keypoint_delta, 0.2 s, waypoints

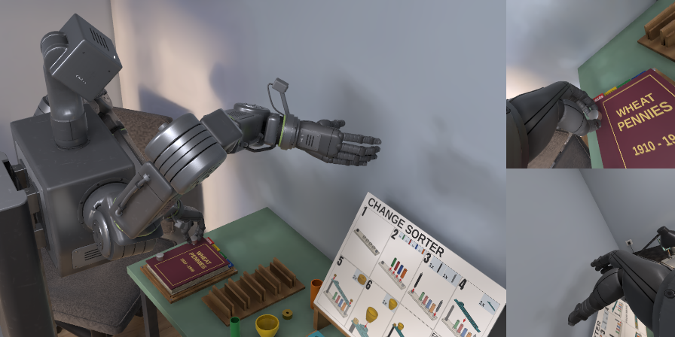R 178 813 1318, 81 27 52, 55 -5 -83, 81, tips 13 -10 103, 18 89 104, 3 90 105, -11 90 102, -24 88 86. L -185 1414 1769, 0 100 0, -71 0 -70, 12, tips 12 -27 104, 20 -52 105, 5 -51 104, -9 -36 47, -18 -35 43. Base. Camera 2208, -1 56 83, 100 2 0

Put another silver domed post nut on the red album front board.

R500500500 L500505500508499508491499491t501488496i499508498m501503499r500500500l500500500 B500500500
